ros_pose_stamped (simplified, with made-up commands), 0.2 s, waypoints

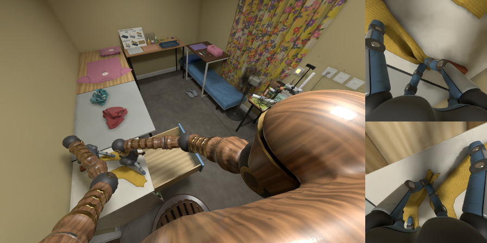R 579 139 805, 0 0 -100, -37 93 0, 0, tips 0 -7 180, 126 0 171, 0 10 180, -125 0 173. L 742 391 804, 0 0 -100, -96 28 0, 0, tips 0 7 180, 126 0 172, 0 -12 180, -124 0 173. Base. Camera 105 -34 1753, 54 -30 -79, -48 -88 0
right_pose: {position: {x: 0.5790, y: 0.1390, z: 0.8046}, orientation: {x: 0.188, y: -0.982, z: -0.002, w: 0.002}}
right_gripper: {position: 0.0000}
right_thumb: {thumb_x: 0.0000, thumb_y: -0.0074, thumb_z: 0.1800}
right_index: {index_x: 0.1264, index_y: 0.0000, index_z: 0.1714}
right_middle: {middle_x: -0.0005, middle_y: 0.0102, middle_z: 0.1800}
right_ring: {ring_x: -0.1250, ring_y: -0.0003, ring_z: 0.1726}
left_pose: {position: {x: 0.7425, y: 0.3907, z: 0.8038}, orientation: {x: 0.601, y: -0.799, z: -0.001, w: 0.001}}
left_gripper: {position: 0.0000}
left_thumb: {thumb_x: 0.0000, thumb_y: 0.0066, thumb_z: 0.1799}
left_index: {index_x: 0.1258, index_y: 0.0000, index_z: 0.1724}
left_middle: {middle_x: -0.0001, middle_y: -0.0120, middle_z: 0.1797}
left_ring: {ring_x: -0.1239, ring_y: 0.0000, ring_z: 0.1730}
base: {forward: 0.0000, left: 0.0000, turn_left: 0.000}

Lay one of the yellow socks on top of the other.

right_pose: {position: {x: 0.5788, y: 0.1396, z: 0.8165}, orientation: {x: 0.188, y: -0.982, z: -0.001, w: 0.002}}
right_thumb: {thumb_x: 0.0000, thumb_y: 0.0255, thumb_z: 0.1559}
right_index: {index_x: 0.1174, index_y: 0.0000, index_z: 0.1754}
right_middle: {middle_x: -0.0004, middle_y: -0.0339, middle_z: 0.1438}
right_ring: {ring_x: -0.1185, ring_y: -0.0003, ring_z: 0.1759}
left_pose: {position: {x: 0.7420, y: 0.3904, z: 0.8152}, orientation: {x: 0.601, y: -0.799, z: -0.001, w: 0.001}}
left_gripper: {position: 0.0002}
left_thumb: {thumb_x: 0.0000, thumb_y: -0.0255, thumb_z: 0.1554}
left_index: {index_x: 0.1198, index_y: 0.0000, index_z: 0.1754}
left_middle: {middle_x: -0.0001, middle_y: 0.0319, middle_z: 0.1431}
left_ring: {ring_x: -0.1159, ring_y: 0.0000, ring_z: 0.1770}
base: {forward: 0.0000, left: -0.0002, turn_left: 0.000}
